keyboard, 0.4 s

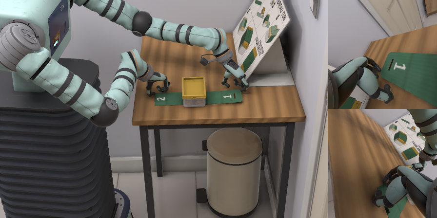R -71 1070 1602, 1 100 0, 88 -1 48, 14, tips 15 21 90, 14 58 91, 5 37 62. L 205 1060 1596, -3 100 2, -85 -3 52, 27, tips 13 -13 91, 13 -68 93, 5 -37 63. Base. Camera 1868, -3 58 82, 100 5 0

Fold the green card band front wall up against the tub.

R> thumb 0 0 1 L> a8 r22 x4 index 0 1 -1
